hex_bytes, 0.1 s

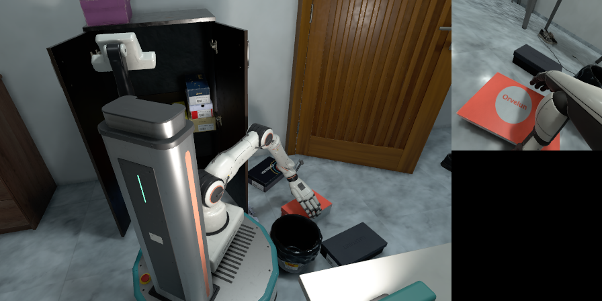R 426 1211 1190, 14 98 16, 56 5 -83, 136, tips 20 -34 164, 30 167 165, 6 167 166, -18 168 160, -40 164 133. Base. Camera 1315, -3 56 83, 100 5 0

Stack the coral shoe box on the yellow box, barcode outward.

7EB80385E80080080000E800800800800800800800800800800800800800800800800800800
